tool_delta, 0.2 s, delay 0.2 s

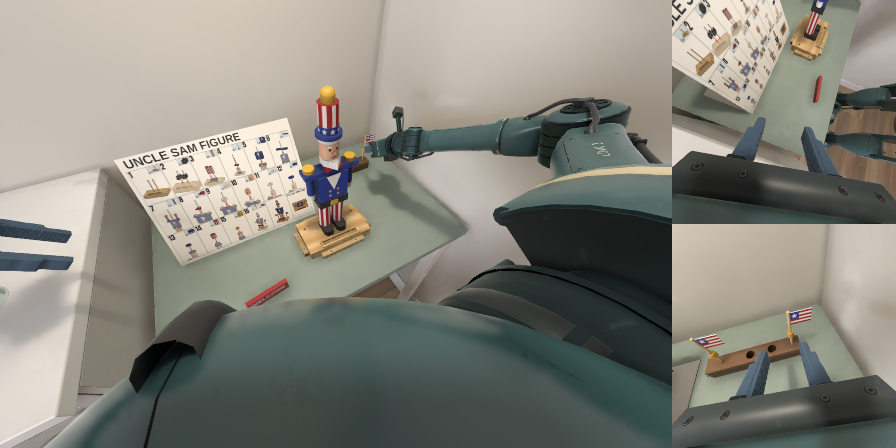R 129 436 679, -34 56 76, 91 -1 41, 42. L -426 294 184, 44 82 35, 62 1 -79, 51. Base. Head -29 52. Camera 577, 0 78 62, 100 0 0

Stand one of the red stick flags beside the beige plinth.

R475507540495501503500 L500500500 B500500500
